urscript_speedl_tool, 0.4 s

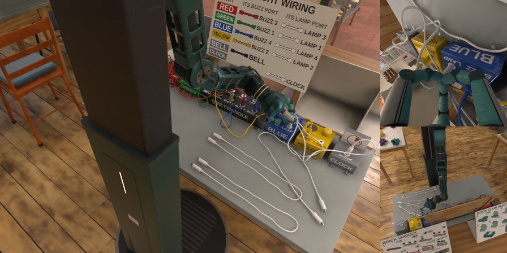R 373 704 744, 73 68 -5, -24 33 91, 1, tips 0 -10 137, 5 3 134, -9 5 138. Base. Camera 781, 0 70 71, 100 -1 0

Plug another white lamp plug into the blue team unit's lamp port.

speedl(in_tool([-0.005, -0.002, -0.041, 0.01, -0.01, 0.00]), a=5)
rq_move(212)
set_thumb([0.000, -0.054, 0.025])
set_index([0.057, 0.034, 0.035])
set_middle([-0.065, 0.036, 0.037])
set_base([0.000, 0.000, 0.000])
